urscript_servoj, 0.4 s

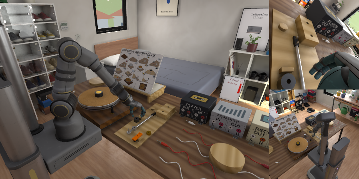R joints 44 8 25 139 89 -19 -68, 397 -155 851, 0 -1 -100, 69 -72 1, 38, tips 13 14 104, 18 64 106, 3 65 105. Torso joints 499. Base. Camera -203 -683 1417, 66 60 -44, 66 -75 -2
servoj([0.7599, 0.1373, 0.4409, 2.4201, 1.5494, -0.3399, -1.1855])
rq_move(135)
set_thumb([0.013, 0.014, 0.104])
set_index([0.018, 0.064, 0.106])
set_middle([0.003, 0.065, 0.105])
set_torso([0.499])
set_base([0.000, 0.000, 0.0000])

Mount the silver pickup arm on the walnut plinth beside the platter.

servoj([0.7388, 0.2516, 0.4928, 2.3876, 1.8125, -0.7243, -0.8627])
set_middle([0.003, 0.066, 0.105])
set_torso([0.500])
set_base([0.000, 0.000, 0.0001])
